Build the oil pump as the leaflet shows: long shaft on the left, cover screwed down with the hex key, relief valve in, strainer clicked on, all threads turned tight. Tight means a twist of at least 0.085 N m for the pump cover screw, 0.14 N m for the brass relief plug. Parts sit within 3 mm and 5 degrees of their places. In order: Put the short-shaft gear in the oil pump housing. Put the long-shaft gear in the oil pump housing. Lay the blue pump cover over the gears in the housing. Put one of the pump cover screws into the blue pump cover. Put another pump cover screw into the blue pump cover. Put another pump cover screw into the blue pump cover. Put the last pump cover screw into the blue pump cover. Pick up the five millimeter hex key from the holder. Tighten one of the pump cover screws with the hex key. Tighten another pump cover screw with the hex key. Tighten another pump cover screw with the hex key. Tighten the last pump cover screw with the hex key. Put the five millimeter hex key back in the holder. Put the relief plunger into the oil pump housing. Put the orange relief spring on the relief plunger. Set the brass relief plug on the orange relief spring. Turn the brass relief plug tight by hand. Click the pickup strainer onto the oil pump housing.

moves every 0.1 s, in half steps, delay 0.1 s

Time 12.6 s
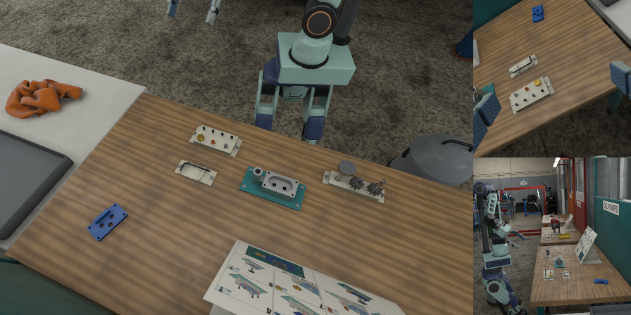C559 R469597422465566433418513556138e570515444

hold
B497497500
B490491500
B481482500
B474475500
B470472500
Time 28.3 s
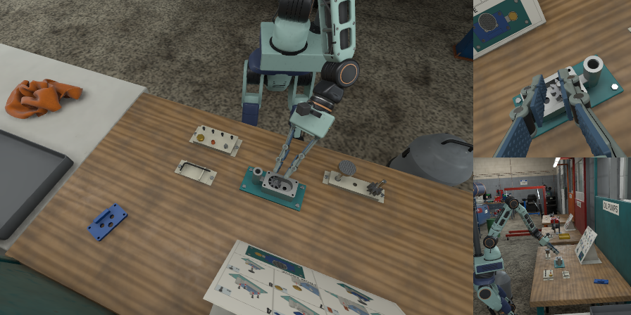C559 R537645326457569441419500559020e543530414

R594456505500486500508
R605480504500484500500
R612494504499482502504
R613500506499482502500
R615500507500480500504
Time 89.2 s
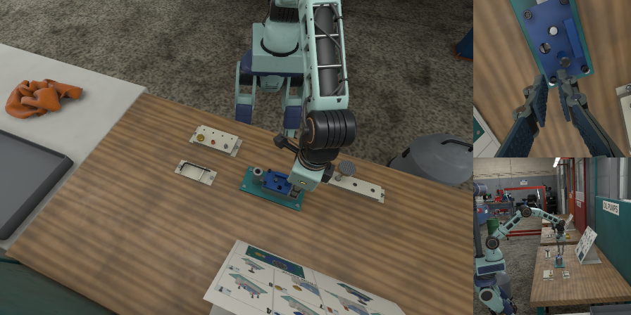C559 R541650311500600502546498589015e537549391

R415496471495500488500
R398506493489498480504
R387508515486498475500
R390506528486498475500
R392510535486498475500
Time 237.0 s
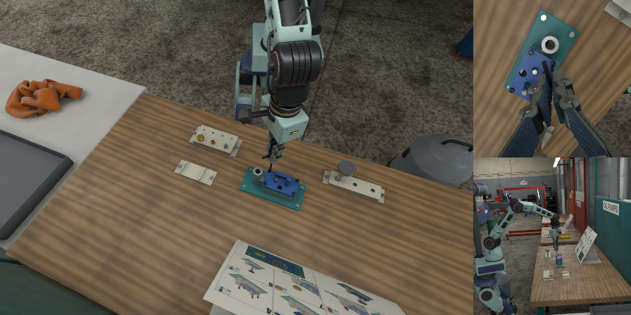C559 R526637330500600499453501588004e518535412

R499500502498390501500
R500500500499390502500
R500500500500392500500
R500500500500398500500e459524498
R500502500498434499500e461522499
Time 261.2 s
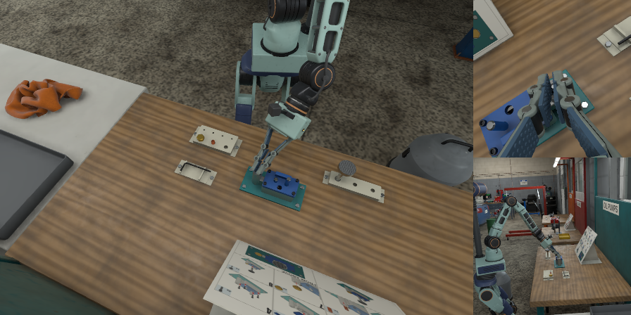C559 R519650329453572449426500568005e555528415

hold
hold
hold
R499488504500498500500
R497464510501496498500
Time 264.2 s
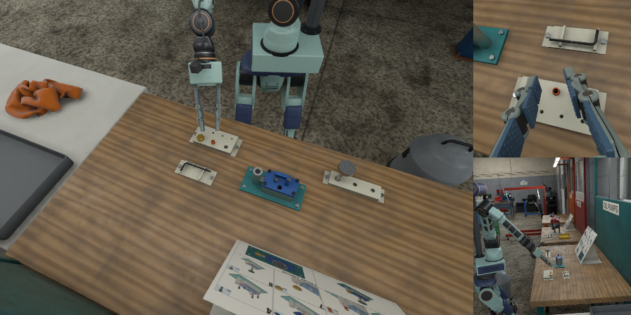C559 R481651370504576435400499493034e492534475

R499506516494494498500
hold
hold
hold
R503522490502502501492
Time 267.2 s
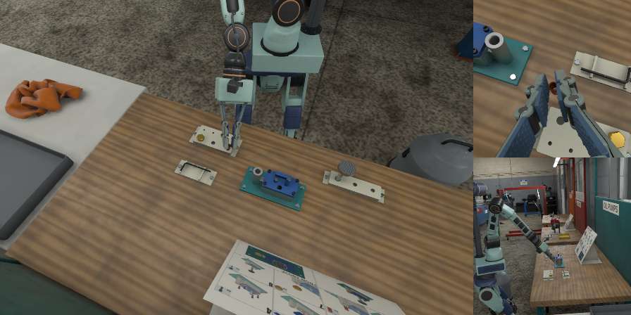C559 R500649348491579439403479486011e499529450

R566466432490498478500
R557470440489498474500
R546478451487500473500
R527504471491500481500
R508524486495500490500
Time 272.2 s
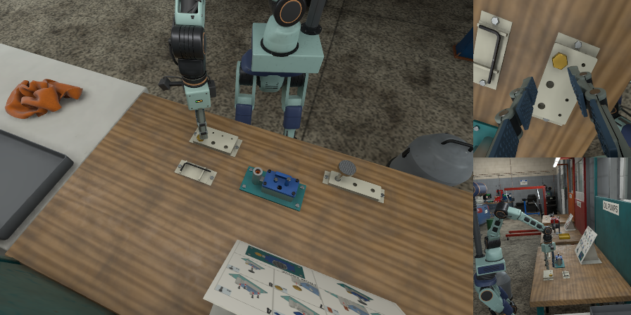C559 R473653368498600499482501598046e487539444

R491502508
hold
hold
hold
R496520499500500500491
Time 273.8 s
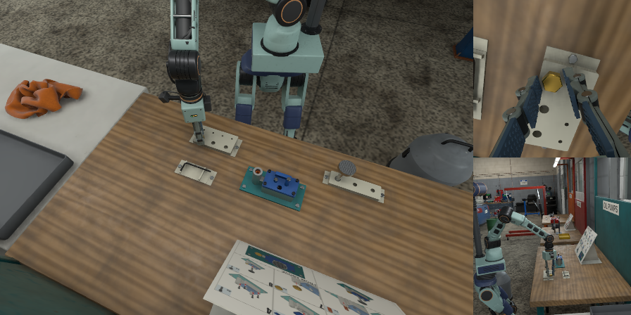C559 R471666370498600501487499599033e481546440

hold
hold
hold
hold
hold
R500480500
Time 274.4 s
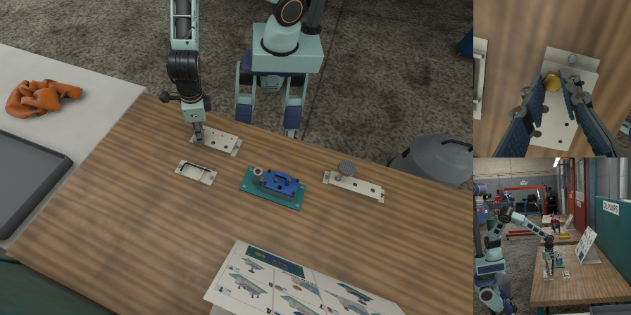C559 R471666370498600501487499599023e481546440

R501462496500498500500
R511458484502488501500
R524466468502474499500
R545472447502458499500
R558478432502446501500
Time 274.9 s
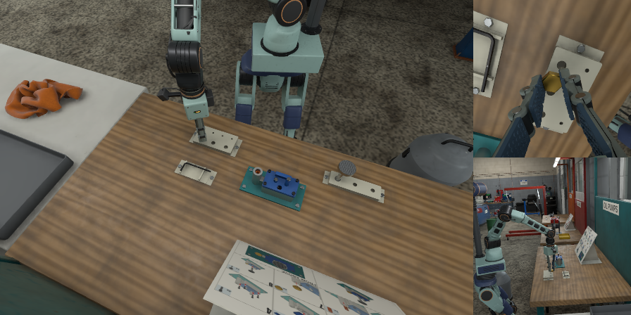C559 R475657364499600502473498596023e483544440

R571478423502438501500
R577476423501436498500
R582474426499436498500e508526444
R587472430498436499500e512524445
R591470433498438499500
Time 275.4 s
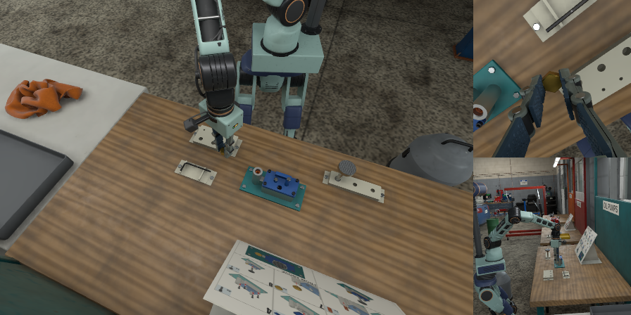C559 R497650342498600502420497560023e486551422

R591470437497442497500
R584474448497448497500
R570482460496458499500
R547504476496474499500
R520526489498488499500
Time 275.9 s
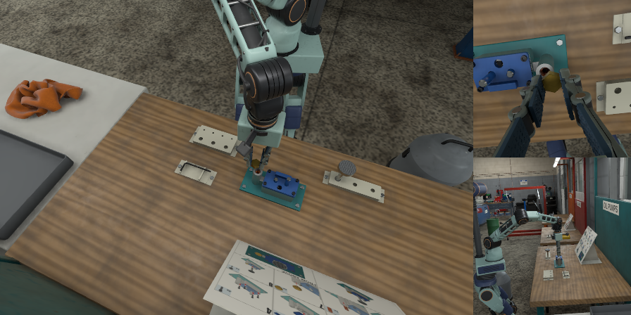C559 R518645329498600500402498521023e492554410

R503524497
hold
hold
hold
R498504501
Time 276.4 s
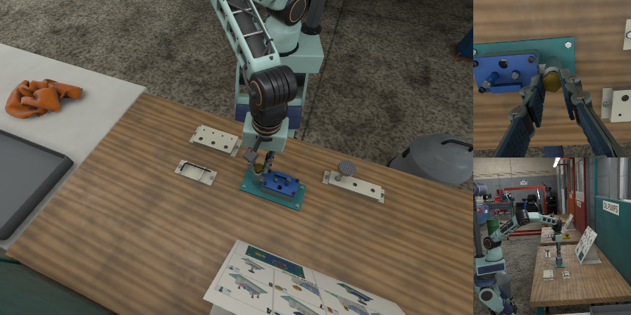C559 R518648328499600500402499520023e492556409

R498508501
R498510501
R500510500
R500510500
R500498500
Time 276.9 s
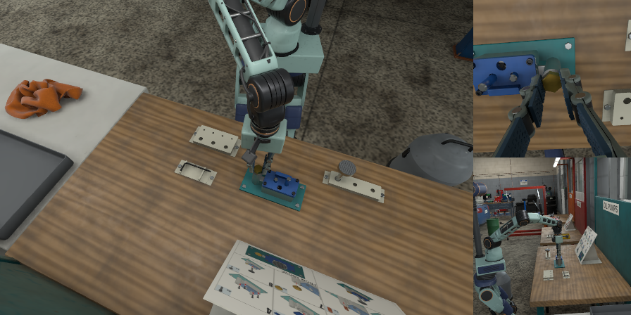C559 R518650328499600499402499520023e491556409

hold
hold
hold
hold
hold
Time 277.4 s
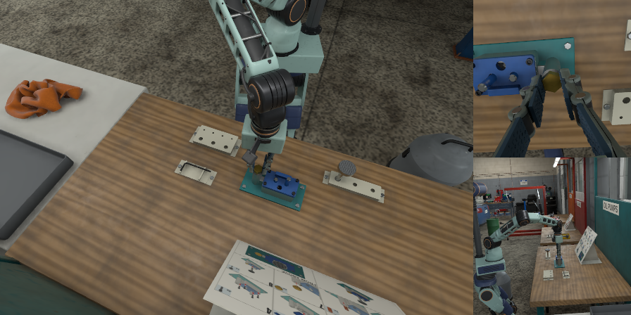C559 R518650329499600500402499520023e491556409

hold
R499496502501500502500
hold
hold
R499500502
hold
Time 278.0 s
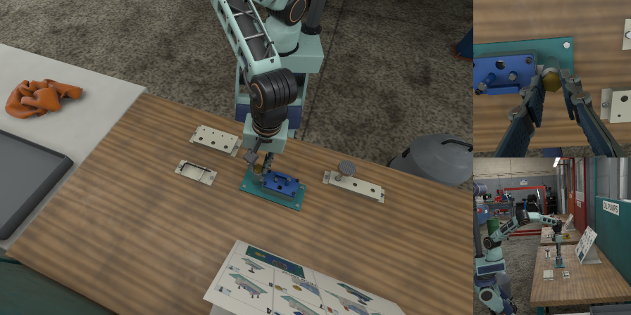C559 R518649329497600500402497520023e492556408

R500502500
R500506500
R500506500
R499506502
R500498500
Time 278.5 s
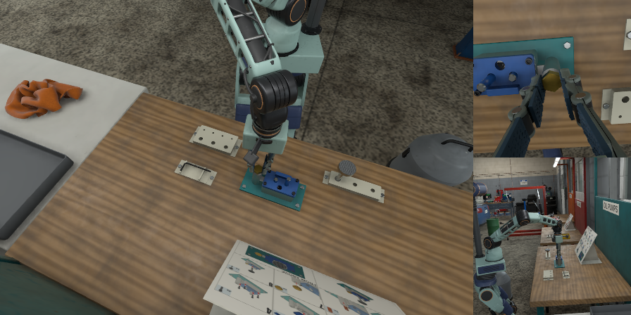C559 R518650329497600500402497520023e492556408

R500498500500500500500
hold
hold
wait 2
R499496502
R499494502501498498500
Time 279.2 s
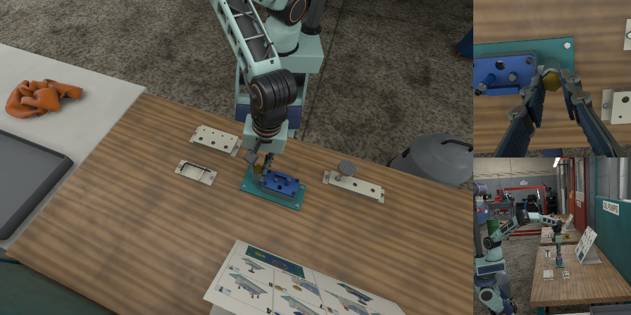C559 R518650329498600500402498520023e492556408

R498494501
R494498498
R497502497
hold
R501504498
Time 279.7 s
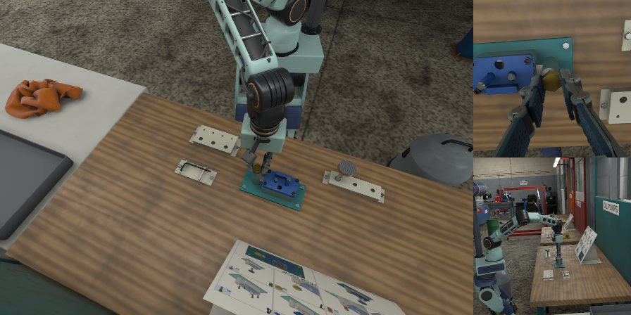C559 R517649329498600500402498519023e491556409

R500506500
R500506500
R498508501
R500500500
R498500499
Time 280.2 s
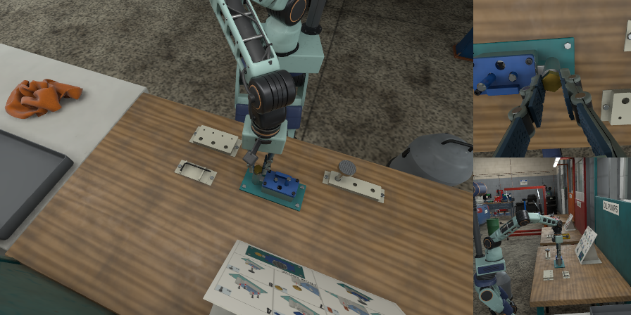C559 R518650329499600500402499519023e491556408

hold
hold
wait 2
R496500501500502500500
R496500501500510500500
R496502501499524502500
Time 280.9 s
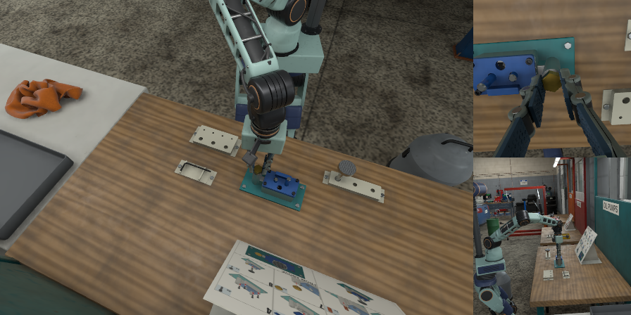C559 R518650329499600500402499520023e491556408

R496502501499558502500
R496502501500592500500
R496502501502606501500e526478497
R496502501502610501500
R496504501502610501500
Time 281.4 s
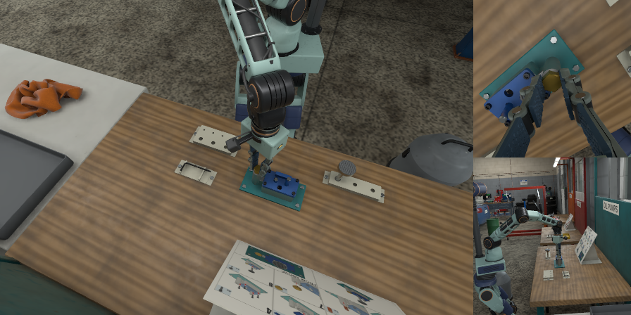C559 R518650329499600500447500585023e497550408

R496504501502612501500
R496504501502610501500e528480496
R496504501502608501500
R496504501502608501500
R496504501502610501500
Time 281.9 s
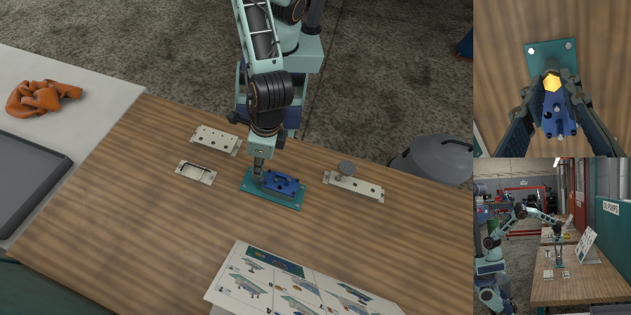C559 R518650329499600499546501589023e506544408

R496504501502608501500e529488494
R496504501502610501500
R496504501502612501500
R496504501502612501500
R498506501502610501500
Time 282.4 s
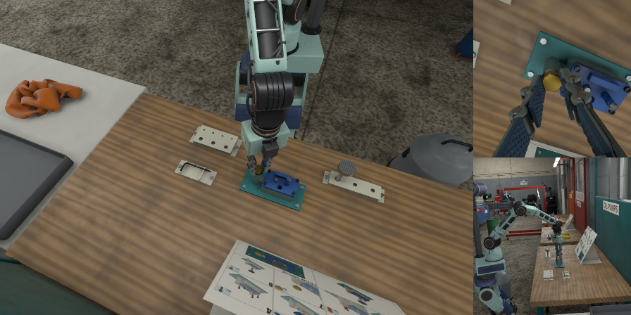C559 R517650329498600499600502507023e515540407

R498506501502608501500e525494493
R498506501502610499500
R498506501501610498500
R498506501500610500500
R498506501502608501500
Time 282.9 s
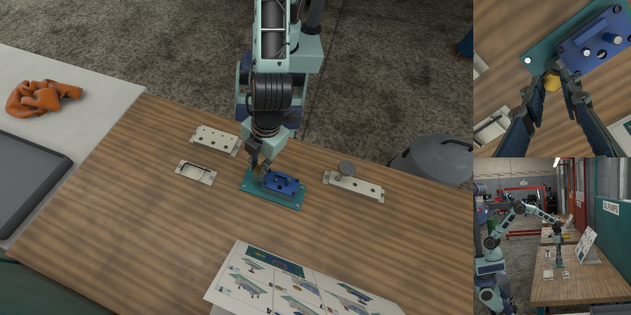C559 R517650329499600499566500425023e521538406

R498506501502610501500
R498506501500610500500e524498495
R498506501500612500500
R498506501502608501500
R498506501502608501500
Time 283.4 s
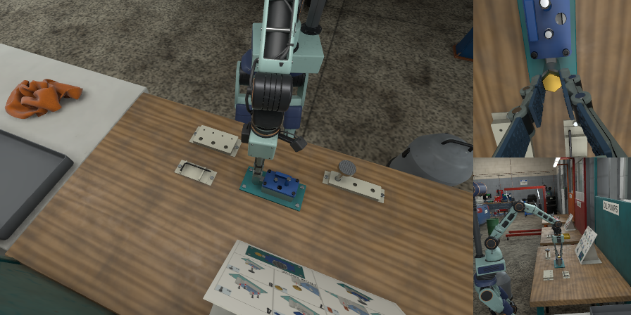C559 R517650329499600500460499408023e531537404

R498506501500610500500
R498506501500610500500
R498508501502610501500e524502490
R498508501502610501500e524504490
R498508501502602501500e537506488
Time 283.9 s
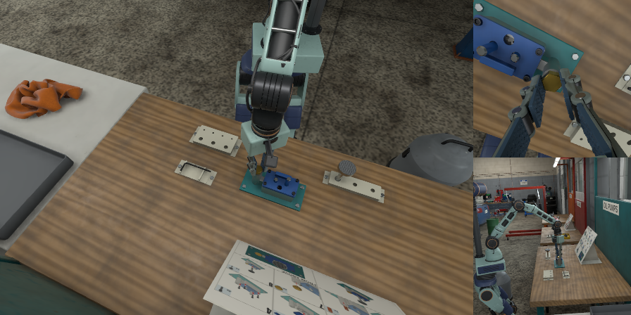C559 R518650329499600499401499486023e538537402

R498508501502566501500e532508491
Re516504494
hold
hold
R500500500500500500500
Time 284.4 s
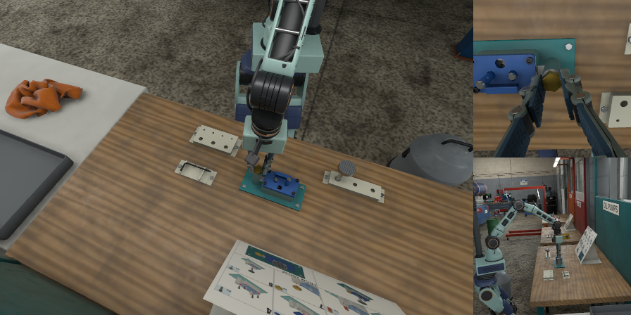C559 R518650329499600500401499515023e543537401

hold
hold
hold
R500500500500500500512
hold
hold
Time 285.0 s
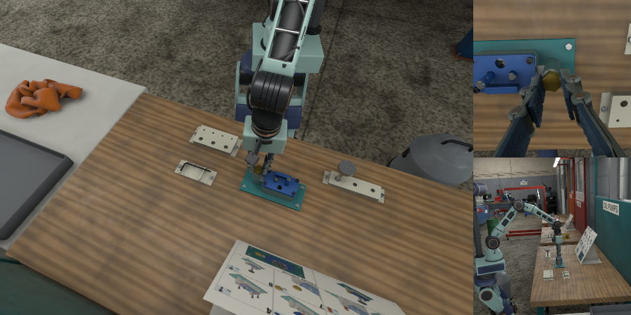C559 R518650329499600500401499515030e543537401

hold
R500502500500496500500
R498504499500462500500
R498506499502420501500
R498504499500396500500
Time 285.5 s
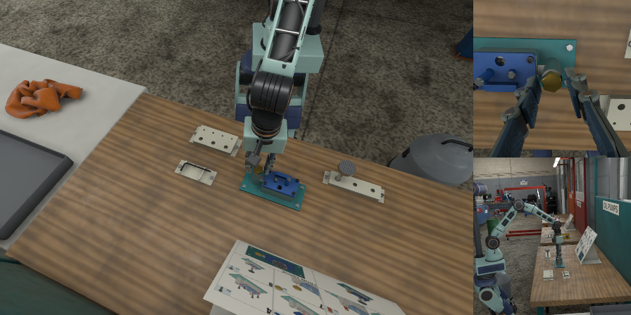C559 R517650329499600500400499495035e541537401

R500502500500390500500
R499500502500388500500
R500498500500388500500
R500498500500390500500e464500508
R500500500500392500500
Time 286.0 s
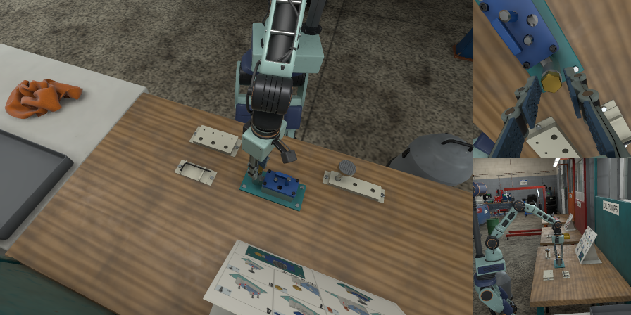C559 R517651329498600500445499416035e535537403

R500500500501392498500
R500500500501390498500
R500500500500390500500
R500500500500388500500
R500500500500390500500
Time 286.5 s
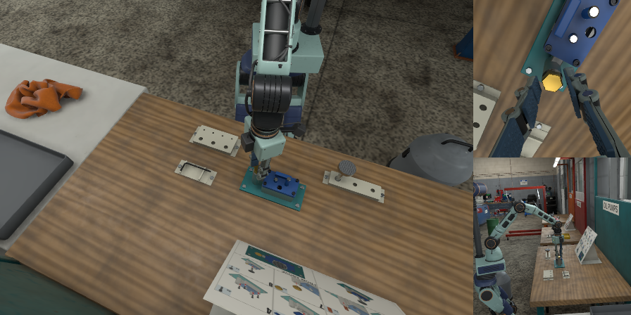C559 R517651329498600500554501416035e525538405

R500500500500390500500
R500502500500388500500e465508504
R500500500500390500500
R498500501500390500500
R500500500500388500500
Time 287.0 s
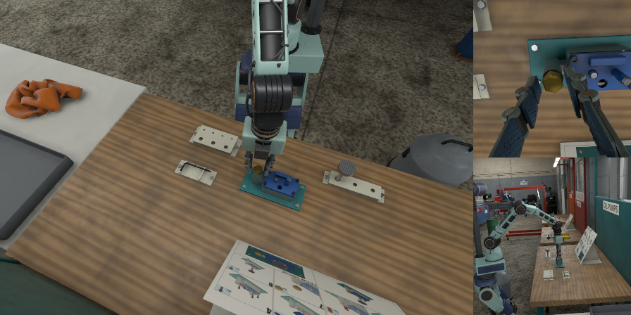C559 R517651329498600500600502494035e518539406

R500500500500392500500
R500500500500392500500e463516504
R500500500500390500500
R498500499500390500500
R500500500500390500500
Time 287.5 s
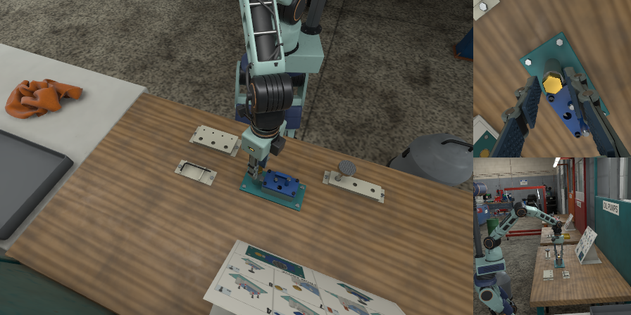C559 R517651329498600500555501584035e509543407

R500500500500390500500
R500500500500390500500
R500500500500392500500e465524504
R500500500500390500500
R500500500500390500500
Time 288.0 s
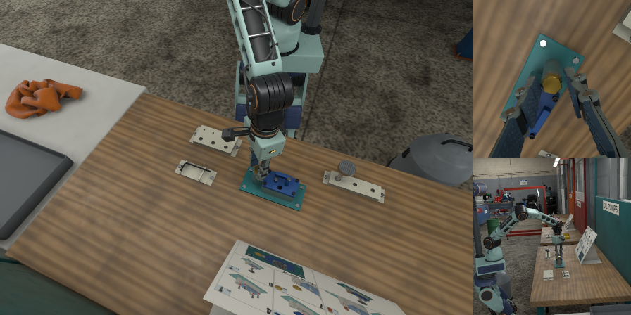C559 R517651329498600500455499589035e500548408

R500498500500388500500
R500500500500394500500
R500500500498428499500
R500500500500472500500
R500500500500496500500
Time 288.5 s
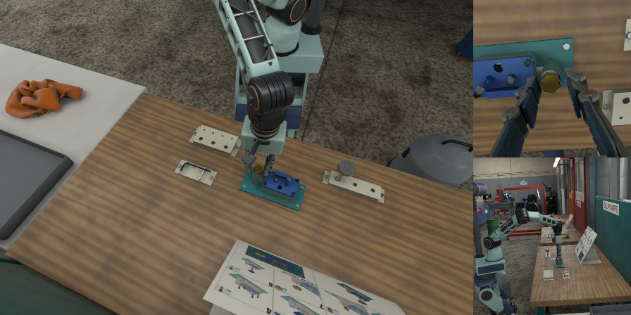C559 R517651328498600500401498517035e494554408

R500502500500500500478
hold
hold
hold
hold
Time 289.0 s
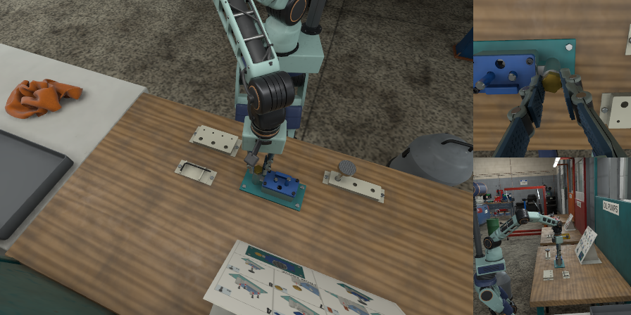C559 R518651328499600500401499515023e494554408

hold
hold
hold
R496500501500510500500e496502501
R496500501500526500500e500498500
R496500501502560501500
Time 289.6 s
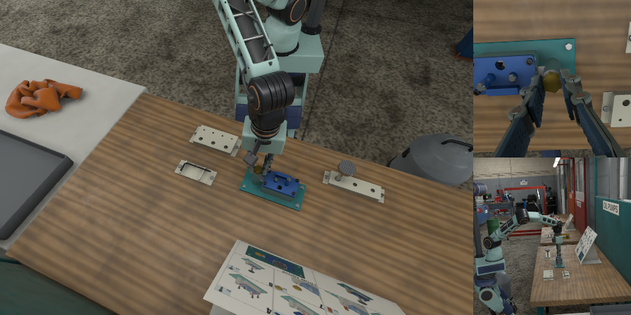C559 R518651328499600500403499523023e494554408

R496500501502592501500
R496500501500608500500
R496500501500612500500e527478500
R496500501502612501500
R496500501502610501500
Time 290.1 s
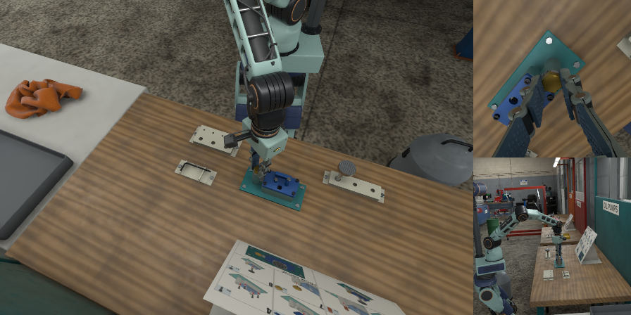C559 R517651329499600500463500593023e501548408

R498500501502610501500
R498502501502612501500
R498502501502610501500e528484496
R498502501502610501500
R498502501502610501500
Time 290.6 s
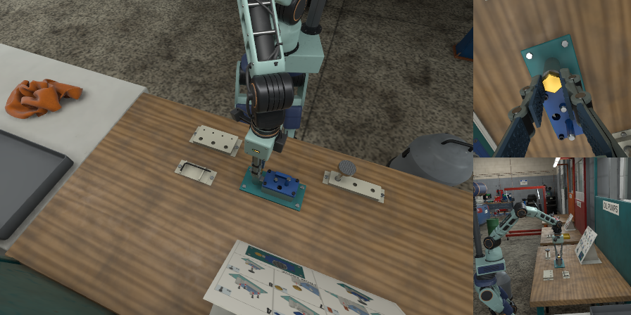C559 R517651329499600500552501585023e508543407

R498502499502612501500
R498502499502608501500
R498502499500608500500e526492495
R498502499500610500500
R498502499500610500500
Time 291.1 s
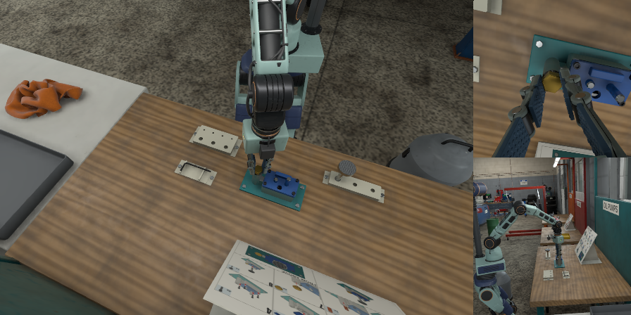C559 R518651329498600500599502488023e518539406

R498504499500610500500
R498504501500610500500
R498504501500608500500
R498504501500608500500e523498494
R498504501500608500500
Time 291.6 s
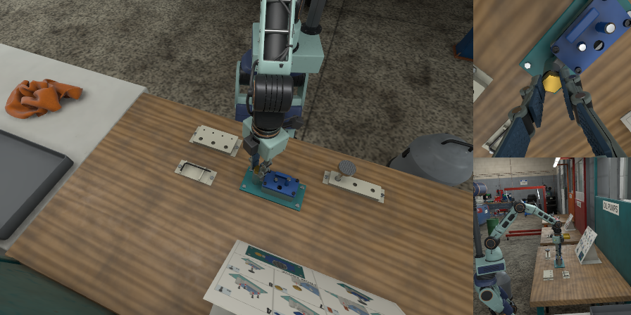C559 R518651329498600500541500409023e527537404

R498504501500610500500
R498504501500610500500
R498504501500608500500
R498504501500610500500
R498504501500608500500
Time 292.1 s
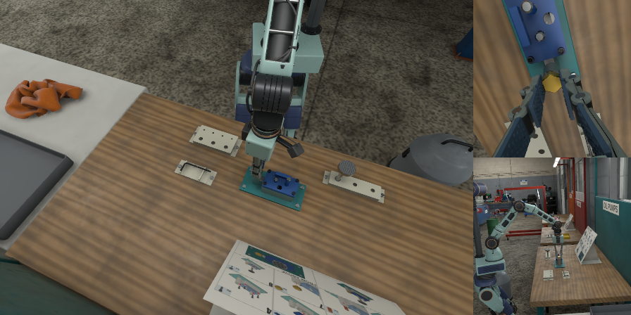C559 R518650329499600500442499419023e535537403

R498504501500608500500e523502494
R498504501500610500500
R498504501500610500500
R498506501500600500500
R498504501502562501500
